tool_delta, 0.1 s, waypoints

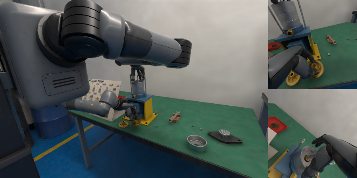R 12 177 844, 1 100 0, 56 0 83, 96, tips 17 -11 122, 29 105 124, 6 104 125, -13 40 66. L -25 384 681, 38 91 -16, -39 0 -92, 5, tips 17 -31 124, 25 -61 125, 6 -45 64, -14 -42 57. Base. Camera 456, -2 27 96, 100 8 0

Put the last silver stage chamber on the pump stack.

R500499459500500500500t500500500i499500500m500500500r500500500 L518511453500500500495t504487496i499512495m500501501r500500500 B500500500
